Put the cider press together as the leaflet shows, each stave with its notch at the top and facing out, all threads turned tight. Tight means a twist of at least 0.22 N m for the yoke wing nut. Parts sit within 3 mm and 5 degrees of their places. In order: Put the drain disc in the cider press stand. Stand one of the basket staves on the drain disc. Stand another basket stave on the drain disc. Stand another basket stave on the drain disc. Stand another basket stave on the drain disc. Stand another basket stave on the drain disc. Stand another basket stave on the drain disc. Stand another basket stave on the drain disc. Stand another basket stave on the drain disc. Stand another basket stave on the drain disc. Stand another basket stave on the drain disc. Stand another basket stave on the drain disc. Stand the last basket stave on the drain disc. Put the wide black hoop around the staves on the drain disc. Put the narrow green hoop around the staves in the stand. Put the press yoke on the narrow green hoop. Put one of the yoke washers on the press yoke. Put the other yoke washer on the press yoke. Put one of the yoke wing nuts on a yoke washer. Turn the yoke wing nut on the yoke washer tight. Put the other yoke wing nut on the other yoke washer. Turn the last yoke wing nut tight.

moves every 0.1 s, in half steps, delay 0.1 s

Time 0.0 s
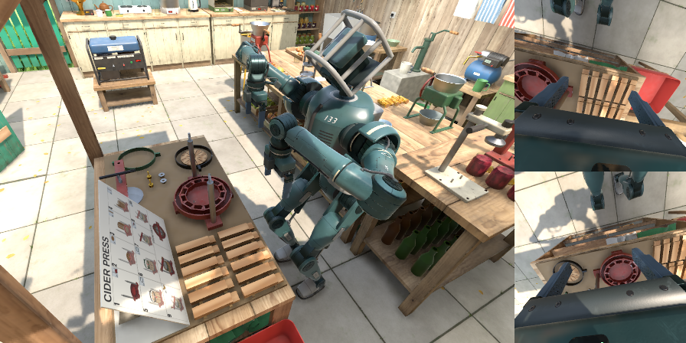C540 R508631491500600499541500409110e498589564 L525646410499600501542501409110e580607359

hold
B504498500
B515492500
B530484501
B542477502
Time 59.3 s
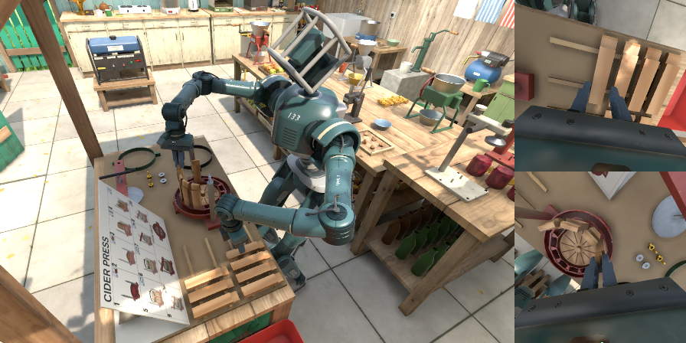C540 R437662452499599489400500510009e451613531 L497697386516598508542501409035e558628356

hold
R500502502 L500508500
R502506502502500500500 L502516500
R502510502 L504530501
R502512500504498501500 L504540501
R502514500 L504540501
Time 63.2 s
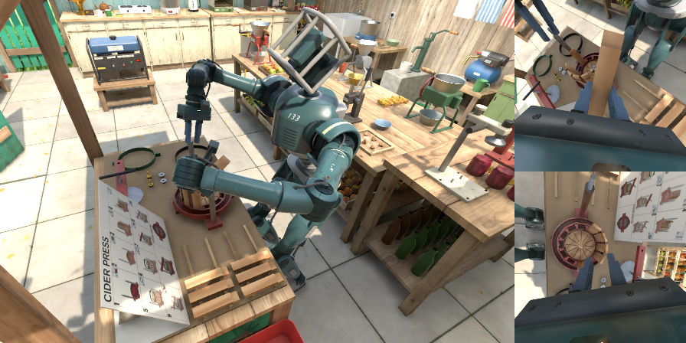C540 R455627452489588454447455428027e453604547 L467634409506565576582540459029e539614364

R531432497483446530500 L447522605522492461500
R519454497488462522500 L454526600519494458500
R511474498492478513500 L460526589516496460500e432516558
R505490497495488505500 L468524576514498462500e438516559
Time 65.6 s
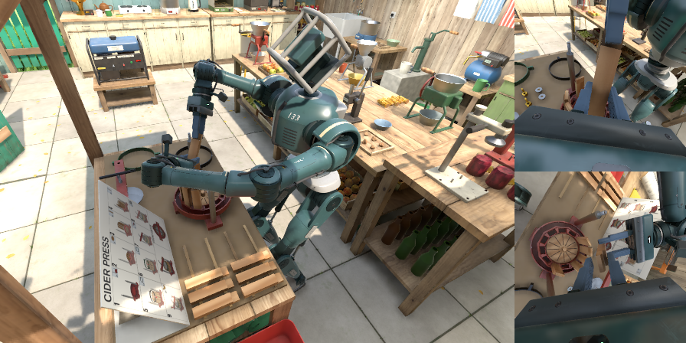C540 R458625446490582443474443422027e453605547 L454642437528541587594504467029e514622385

hold
hold
hold
hold
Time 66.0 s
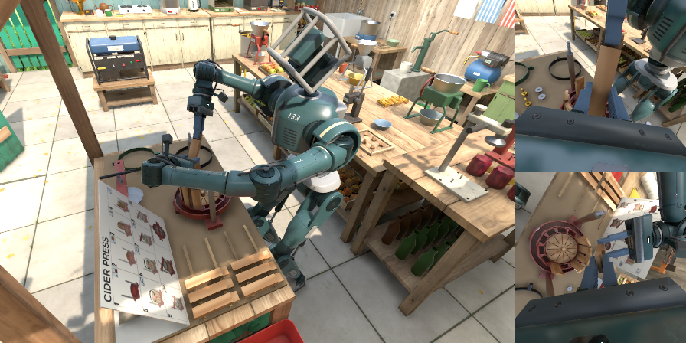C540 R458625446489582443475442422009e453605547 L454642437528541587594504467029e514622385

L500500498
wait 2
L500500498500500500510
L500500498500500500509
hold
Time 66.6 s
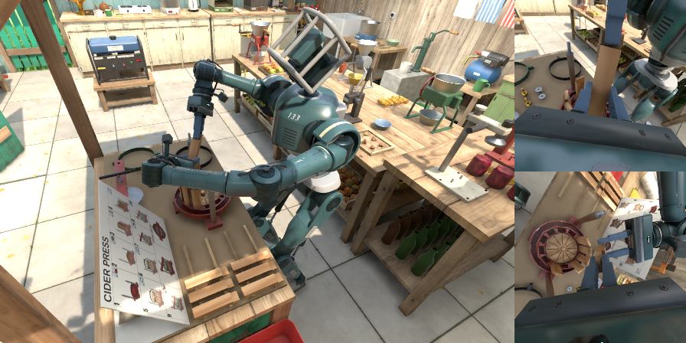C540 R458626446489582443475443422009e453605547 L454642437528541587594504467038e514622385

hold
R500500500500502498500 L499498496
R502500500499504496500 L496494487
R510508502501514484500 L497496467497502506500
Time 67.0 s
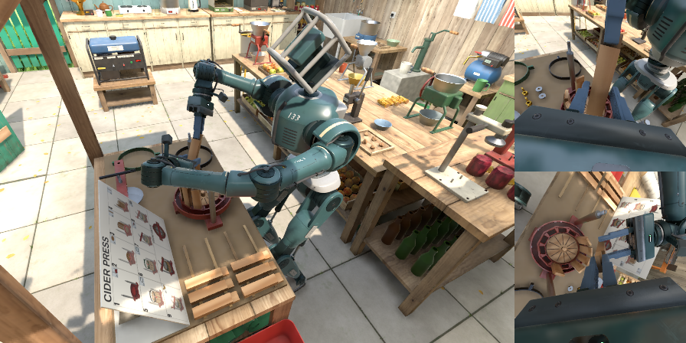C540 R458626446490582443471443423009e453605547 L454641435528541587594505467038e514622385

R519518505503532466500 L501506441489502517497
R525534508506550450500 L514526421482504527500
R528548513509566441500 L536552413474508536500
R520560517516576438500 L552570411469512540500
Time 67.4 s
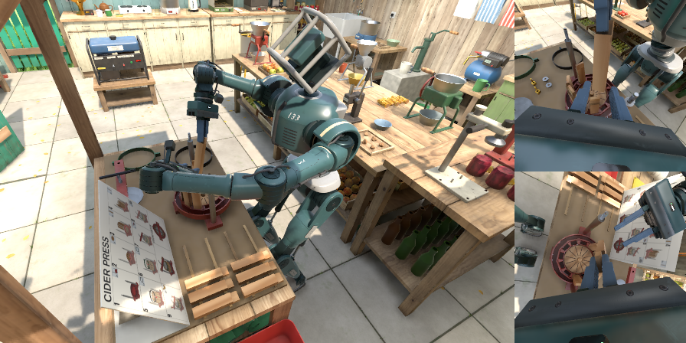C540 R464634448501587450425467442009e452607547 L459649418521560578590520461035e520620378

R503570521522582439500e497514504 L564576413466514539500
R480572525524584449500e499510506 L569576420464514537500
R457572532529588458500e499506504 L573576422464516537500
R442566533531584470500e498504498 L577574425462520535500
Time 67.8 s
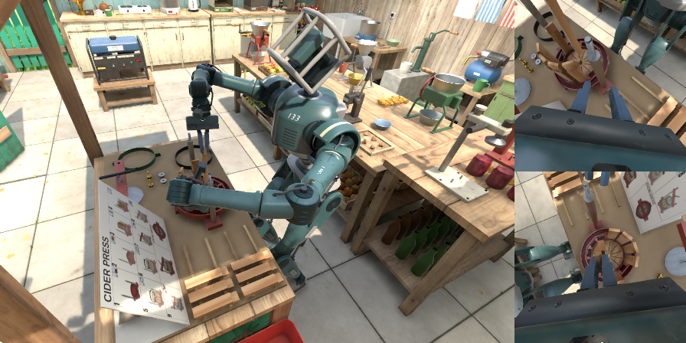C540 R459647453507592462401503489009e452610547 L472663403510579560579530447035e541621362

R432558534531580483500 L583574426459522532500
R433548530528570492500 L582572430457522530500
R439540527524560502500 L583572434455524527500
R450532521521546507500 L578570441456526523500
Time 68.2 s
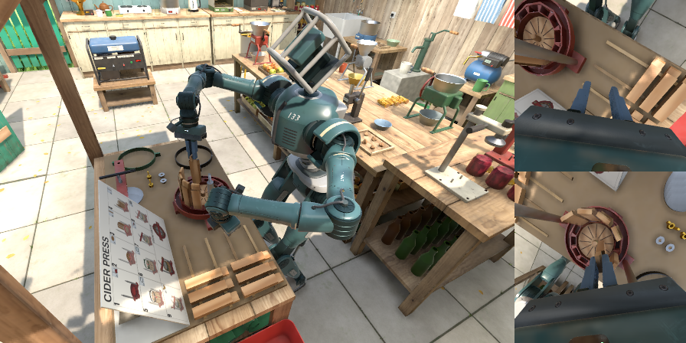C540 R446659459500598480410508542009e452610544 L489679387497595531562526426035e565622355

R463524514517534509500 L571568448454524519500
R478516509511522506500 L557562456457522517500
R491508505506510503500 L542556466461520514500
L526544478470516509500
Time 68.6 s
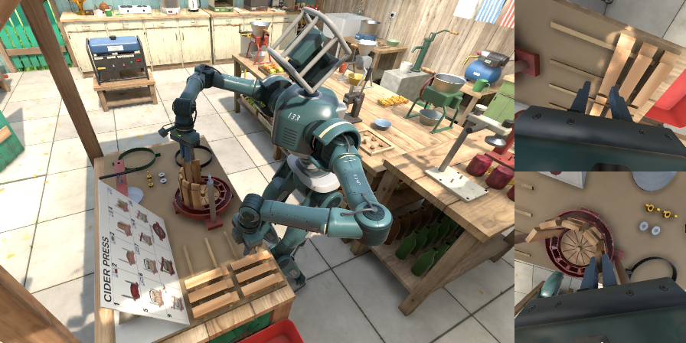C540 R440662462493599490418500558009e451609541 L502694377486599499544506411035e580625354

L510528487481510505500
L503514494489504502500
L500504498
hold
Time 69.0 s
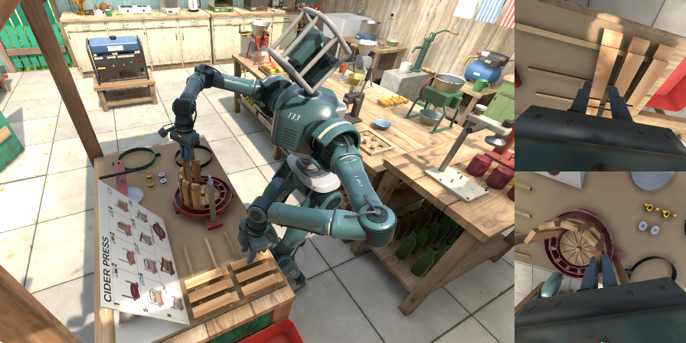C540 R440662461493599490418500558009e451609541 L503697376484598493542501409035e581626354

hold
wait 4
R500502500 L500508500
R500506500 L498518498500502500500
R502510500 L496530497
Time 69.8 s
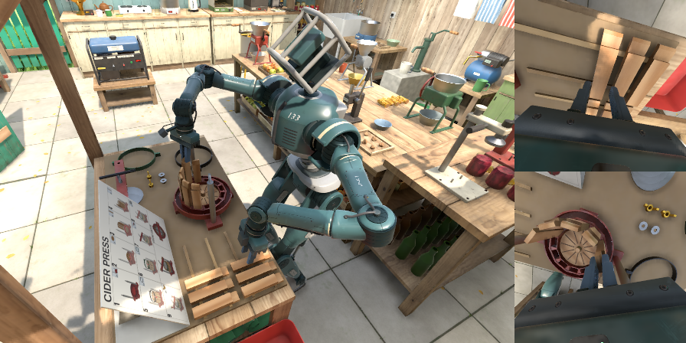C540 R440663461493599490418500558009e451609541 L503698376484598493541501409035e581627354

R502512500 L496540497e486506500
R502514500 L498540500e486504500
R500514500 L498530500
R500510500 L498518500
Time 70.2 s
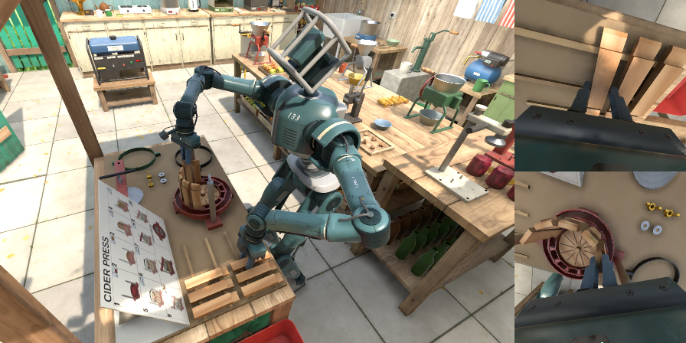C540 R440666461493599490418500558009e451610541 L503706376484598493541501409035e578628354

hold
R500502500 L500502500
L500500500500500500485
R500500500
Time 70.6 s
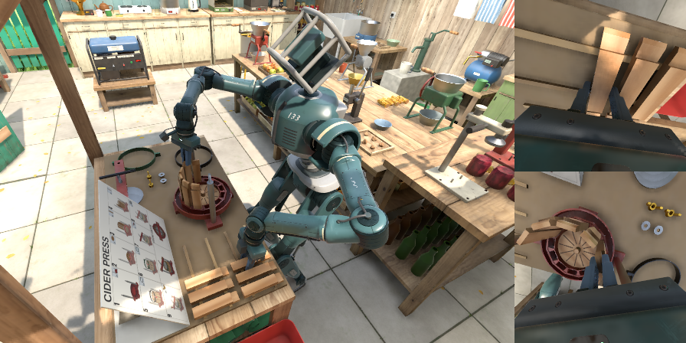C540 R440667461493599490418500558009e451611541 L502707376484598493541501409031e578628354

hold
hold
hold
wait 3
R500504500 L500490500
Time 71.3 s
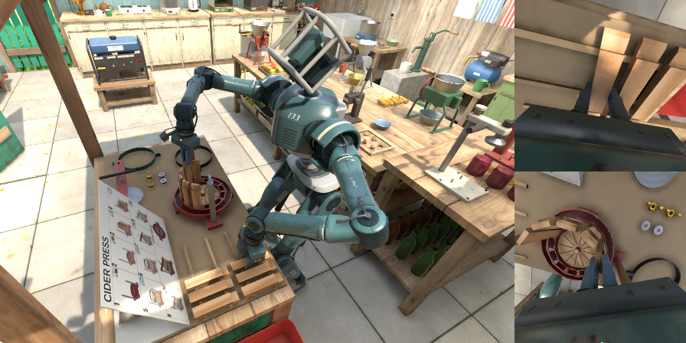C540 R440666461493599490418500558009e451611541 L502707376484598493541501409029e578628354

R500510500 L502476500502500500500
R500516500 L505456505509500497500
R502518500500500502510 L513438510518500491500
R502516500 L525424520533498485500
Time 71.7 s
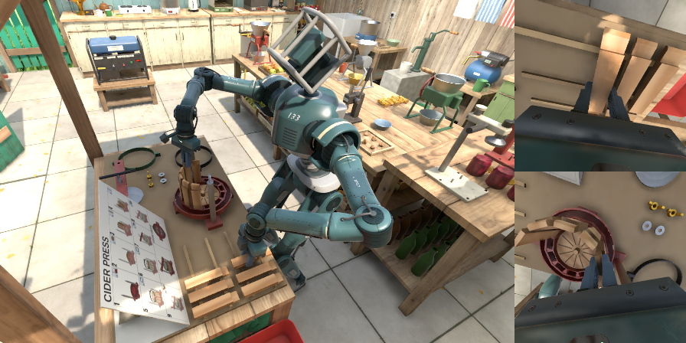C540 R441670461492599490418499558014e451612541 L504696377488599503541507409029e581626354

R500508500 L543418533548496479500
L563418548557494473500
L577422561559494471500
R500494500 L587428575558494469500
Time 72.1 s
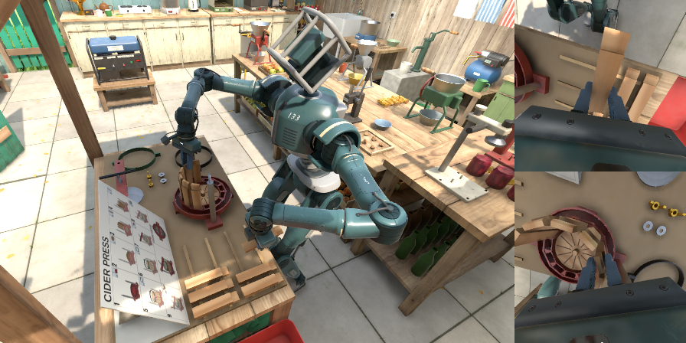C540 R440670461492599490418499558019e451612541 L518679388505591542549534420029e589624355

R502482500500498500500 L590434583556494468500
R504456499504486503500 L583436592552492466500
R509432495507468509508 L564438597546492465500
R521412481509442518500 L529438602542492464500
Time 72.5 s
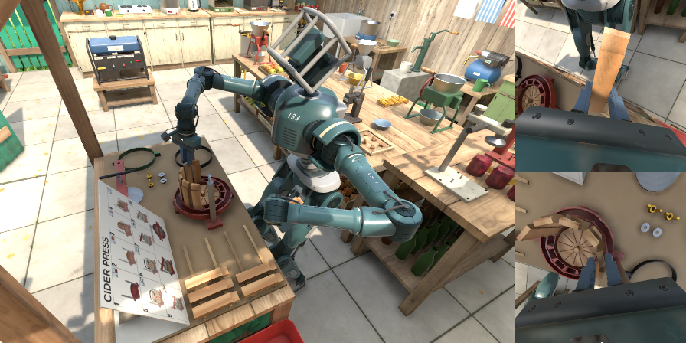C540 R442659461489599491410494543024e451608540 L533665408521567571563547438029e597624357

R533402469515420523500e514442464 L492438600538492463500e447494488
R541400458518410525500e520434449 L452442588532492465500
R546400453522408528500 L420446570523490467500
R548402451524412528500 L399454553517490470500
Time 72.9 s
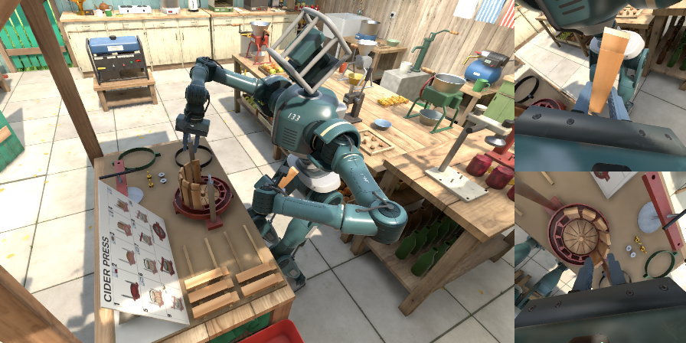C540 R452638452474596493406473477027e455595531 L522653425530544585577541451029e580623354

R546400453526414526500 L388458543513492472500
R539404456529420525500 L382464532506492473500
R533410461529424525500 L379466525502490474500e380484530
R523422467527434524500e538454463 L378470519497490477500e387482537
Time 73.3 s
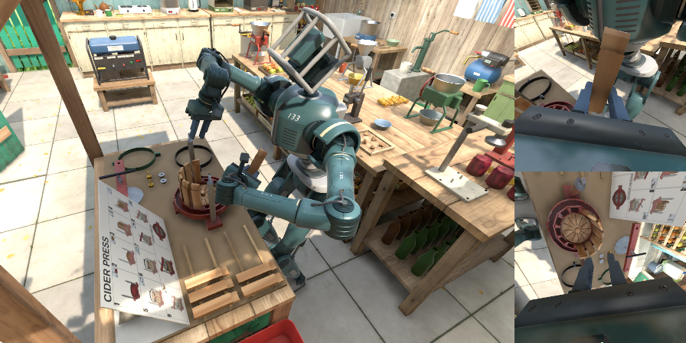C540 R460618443460591494442469425027e463584518 L497645431533534588586527457029e553621358

R516434474523444522500e542446478 L378472515495490479500e392484546
R509456481518460515500e534458489 L381476512491490478500e398484555
R504478490511474510500 L387478509487490480500e403482562
R499492496505488505500 L396482506485490481500e415482566
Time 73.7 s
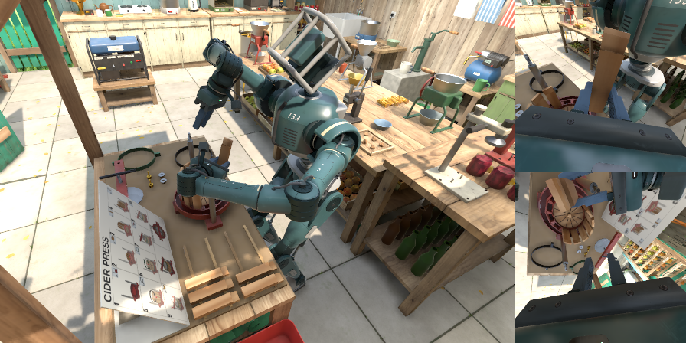C540 R462610439453588492466474410027e470576515 L475640433533534588591513461029e531617369

L406486505484490483500e424482569
L427490503484490487500
L445494500485492490500
L468498499491494494500
